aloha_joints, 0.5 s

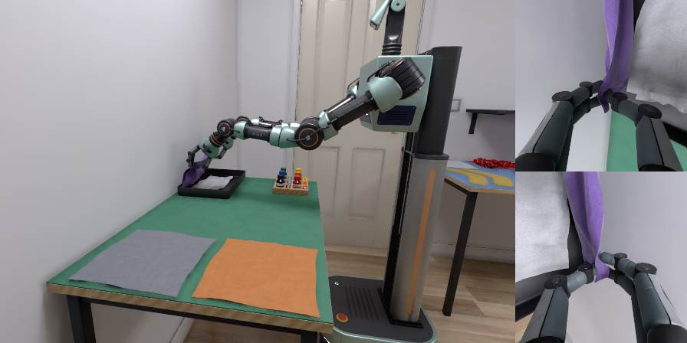R joints 48 -11 49 -3 -52 3, 809 -105 120, 71 14 -69, 70 0 72, 0, tips 0 -6 142, 12 6 144, -12 7 144. L joints 49 -12 47 -5 -51 4, 810 87 120, 71 -14 -69, -70 1 -72, 0, tips 0 10 142, 12 -2 145, -12 -3 144. Torso joints 669. Base. Camera 348 1180 386, 16 -96 -24, -99 -17 2
[0.861, -0.211, 0.821, -0.088, -0.882, 0.064, 0.00, 0.000, 0.010, 0.142, 0.012, -0.002, 0.145, -0.012, -0.003, 0.144, 0.843, -0.184, 0.860, -0.059, -0.902, 0.044, 0.00, 0.000, -0.006, 0.142, 0.012, 0.006, 0.144, -0.012, 0.007, 0.144, 0.669, 0.000, 0.000, 0.000]

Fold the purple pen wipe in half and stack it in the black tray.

[0.874, -0.208, 0.763, -0.090, -0.817, 0.069, 0.00, 0.000, -0.008, 0.133, 0.012, 0.015, 0.136, -0.012, 0.010, 0.138, 0.854, -0.179, 0.808, -0.054, -0.838, 0.043, 0.00, 0.000, 0.010, 0.133, 0.012, -0.006, 0.138, -0.012, -0.006, 0.138, 0.669, 0.000, 0.000, 0.000]
